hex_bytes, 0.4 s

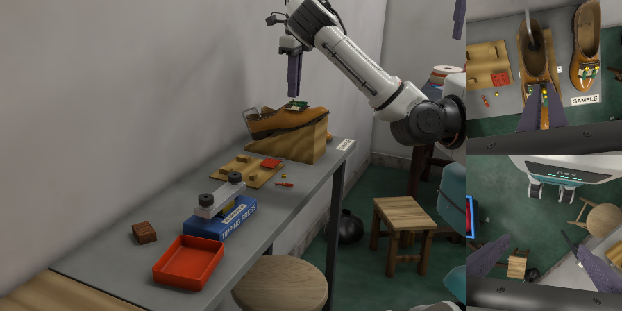R 632 205 1267, 0 100 0, -99 0 -12, 128. L 172 386 1373, 0 100 0, 49 0 87, 11. Base. Camera 570, 0 39 92, 100 0 0

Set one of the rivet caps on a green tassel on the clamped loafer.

80080080080080080000080180087A800800800F08800800800
